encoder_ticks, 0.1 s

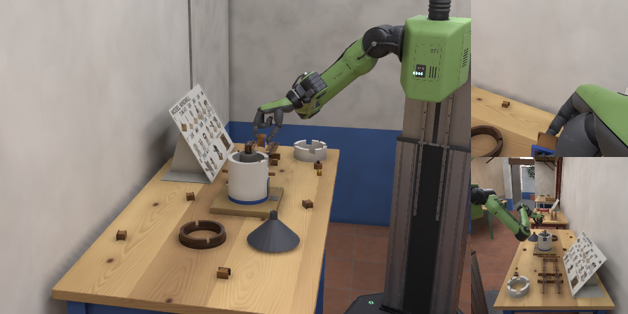R joints 0 46 135 -102 89, 451 -389 1057, 43 -7 -90, 34 -91 23, 10, tips 16 29 124, 16 65 125, 6 45 63, -10 43 56. Torso joints 772. Base. Camera 2035 517 1643, -80 -50 -34, -53 85 0
2048,2572,3583,886,3061,10,16,29,124,16,65,125,6,45,63,-10,43,56,772,0,0,2048

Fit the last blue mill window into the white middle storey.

2056,2564,3576,887,3051,0,17,40,121,17,54,122,6,45,62,-10,43,56,772,-31,1,2024
